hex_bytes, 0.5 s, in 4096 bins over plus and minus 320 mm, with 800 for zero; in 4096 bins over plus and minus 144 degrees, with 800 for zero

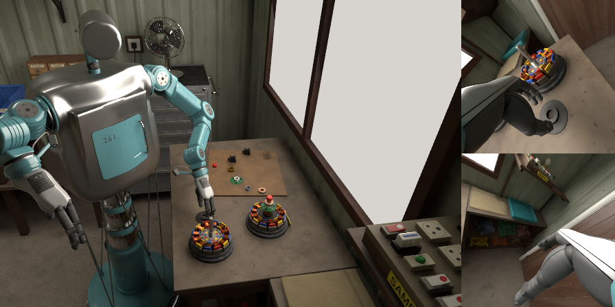R -344 523 513, 0 100 0, 79 0 -62, 96, tips 15 -12 123, 21 106 124, 4 106 125. L -83 912 1010, 0 100 0, -55 -1 83, 47, tips 15 -16 124, 23 -77 126, 7 -78 125. Base. Camera 960, 1 54 84, 100 -2 0

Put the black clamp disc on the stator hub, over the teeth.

8008008008008008000008008008008008008008008008008037FC8B78078017FF827800800800800800800800800800800800800
